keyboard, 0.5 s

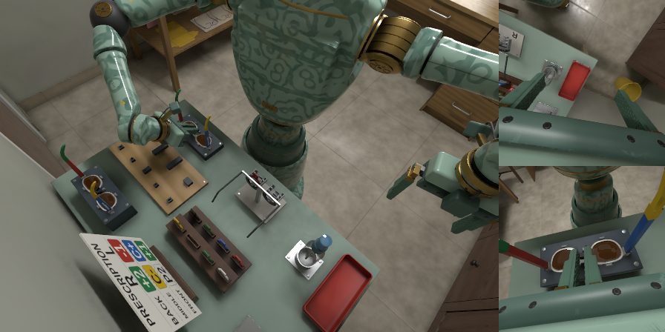R -140 699 535, 54 66 53, 70 -1 -71, 9. L 347 449 182, 0 100 0, 85 0 -53, 110. Base. Camera 759, 5 86 50, 100 -6 0

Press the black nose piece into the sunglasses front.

R> f2 s2 x9
